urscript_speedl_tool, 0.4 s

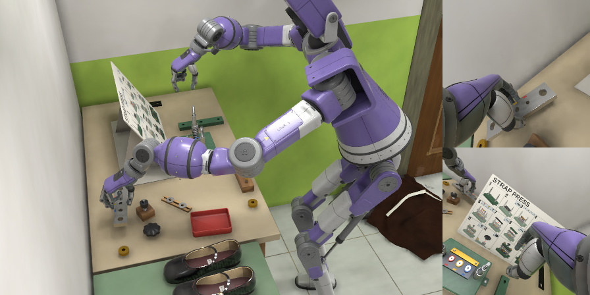R -161 932 1634, 0 100 0, -97 0 -24, 24, tips 15 20 125, 15 74 126, 6 43 74, -10 40 66. L -350 1093 1211, -1 100 0, 99 1 14, 34, tips 15 -22 124, 23 -72 125, 6 -71 125, -10 -41 59. Base. Camera 1155, -2 59 80, 100 3 0

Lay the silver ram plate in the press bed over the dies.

speedl(in_tool([0.000, 0.000, 0.000, 0.00, 0.00, 0.00]), a=5) # right
rq_move(191) # right
set_thumb([0.000, 0.000, 0.000]) # right
set_index([0.000, 0.000, 0.000]) # right
set_middle([0.000, 0.000, 0.000]) # right
set_ring([0.000, 0.000, 0.000]) # right
speedl(in_tool([0.032, 0.102, -0.091, 0.00, 0.01, 0.70]), a=5) # left
rq_move(203) # left
set_thumb([0.000, 0.000, 0.000]) # left
set_index([0.000, 0.000, 0.000]) # left
set_middle([0.000, 0.000, 0.000]) # left
set_ring([0.000, -0.004, -0.008]) # left
set_base([0.000, 0.000, 0.000])
